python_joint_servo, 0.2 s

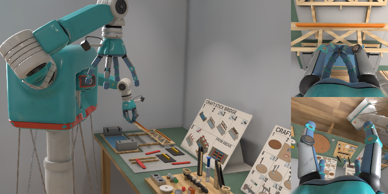R joints 67 92 -28 121 -61 113 145, 309 -371 480, 0 0 -100, 0 100 0, 126, tips 0 -73 123, 72 0 123, 0 72 123, -72 0 123. L joints -42 64 20 119 -124 69 -9, 213 581 121, 20 13 -97, 94 -30 15, 6, tips 0 10 121, 11 0 122, 0 -9 120, -9 0 120. Torso joints 568. Base. Camera 542 -1416 633, -12 98 -18, 99 13 2
right.servo_j([1.167, 1.602, -0.487, 2.106, -1.061, 1.976, 2.523])
right.gripper.move(0.126)
right.move_thumb(0.000, -0.073, 0.123)
right.move_index(0.072, 0.000, 0.123)
right.move_middle(0.000, 0.072, 0.123)
right.move_ring(-0.072, 0.000, 0.123)
left.servo_j([-0.737, 1.112, 0.356, 2.079, -2.159, 1.206, -0.156])
left.gripper.move(0.006)
left.move_thumb(0.000, 0.010, 0.121)
left.move_index(0.011, 0.000, 0.122)
left.move_middle(0.000, -0.009, 0.120)
left.move_ring(-0.009, 0.000, 0.120)
torso.move(0.568)
base.move(0.000, 0.000, 0.000)

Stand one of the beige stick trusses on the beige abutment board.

left.servo_j([-0.695, 1.276, 0.367, 1.998, -1.838, 1.449, -0.187])
left.gripper.move(0.000)
left.move_thumb(0.000, -0.009, 0.107)
left.move_index(-0.019, 0.000, 0.097)
left.move_middle(0.000, 0.017, 0.101)
left.move_ring(0.017, 0.000, 0.101)
base.move(0.000, 0.000, 0.001)
